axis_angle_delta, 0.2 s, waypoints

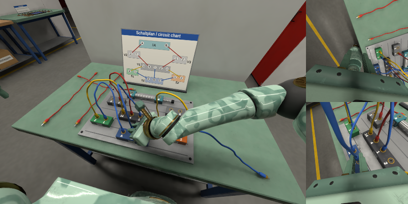R 344 147 96, 22 70 -68, 96 -29 1, 13. L 264 518 278, 1 -1 -100, 82 -57 1, 34. Base. Head 12 47. Camera 140 17 503, 66 14 -74, 21 -98 0

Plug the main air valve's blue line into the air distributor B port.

right position: 0.0 0.1 -0.6; gripper: 0.0
left position: 0.0 0.0 -0.1; rotation: -0.57 0.37 0.73 0.2
base: 0.0 0.0 0.0
head: -0.1 0.0
